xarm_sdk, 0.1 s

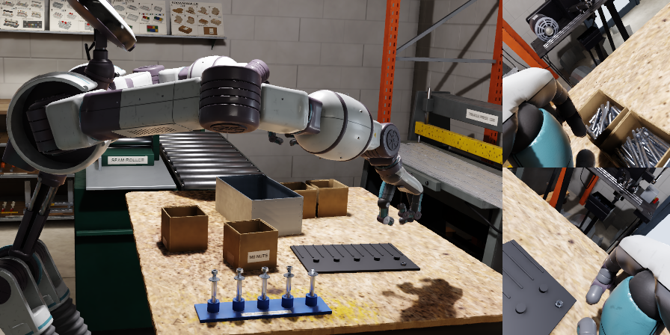R 871 -125 129, -6 1 -100, 89 45 -5, 9, tips 24 37 133, 26 79 135, 8 54 93. L 617 423 223, 0 0 -100, -100 0 0, 8, tips 24 -38 133, 26 -79 136, 9 -54 93. Base. Camera 481 -1726 615, 1 98 -21, 100 0 4
right.set_servo_cartesian([870.5, -124.6, 128.7, -177.2, -1.8, 116.6])
right.set_gripper_position(61)
right.move_thumb(24.2, 37.2, 133.5)
right.move_index(26.2, 78.6, 135.3)
right.move_middle(8.3, 53.9, 92.5)
left.set_servo_cartesian([616.6, 422.9, 222.9, -179.9, 0.0, -90.0])
left.set_gripper_position(55)
left.move_thumb(24.2, -38.1, 133.5)
left.move_index(26.0, -78.6, 135.9)
left.move_middle(8.9, -53.8, 92.5)
base.move(0.0, 0.0, 0.0)

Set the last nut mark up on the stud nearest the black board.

right.set_servo_cartesian([898.3, -101.2, 92.1, -177.7, -0.5, 110.8])
right.set_gripper_position(63)
right.move_thumb(24.3, 37.0, 133.5)
right.move_index(26.1, 78.2, 135.2)
right.move_middle(8.3, 54.0, 92.7)
left.set_servo_cartesian([616.5, 422.5, 221.9, -179.9, -0.1, -90.0])
left.move_thumb(24.3, -37.9, 133.5)
left.move_middle(8.9, -53.9, 92.1)
base.move(-0.1, 0.0, 0.0)
